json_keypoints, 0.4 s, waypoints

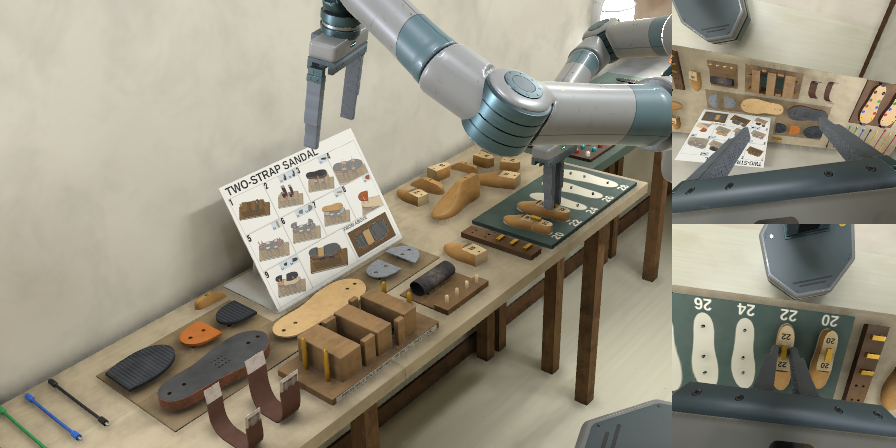R 402 -217 40, 0 0 -100, 32 95 0, 21. L 623 501 490, 20 0 -98, 0 100 0, 128. Base. Camera -21 1701 1001, 42 -78 -46, -89 -44 -8
{"right": {"points": [401.5, -217.2, 159.6, 395.0, -236.4, 39.6, 408.0, -197.7, 39.6]}, "left": {"points": [599.2, 500.9, 607.2, 623.3, 574.5, 489.4, 623.3, 426.5, 489.9]}, "base": [0.0, 0.0, 0.000]}

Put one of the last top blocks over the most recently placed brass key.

{"right": {"points": [423.4, -235.4, 187.7, 416.8, -254.4, 67.6, 429.8, -215.7, 67.7]}, "left": {"points": [599.4, 501.0, 607.1, 623.5, 574.6, 489.3, 623.4, 426.6, 489.8]}}
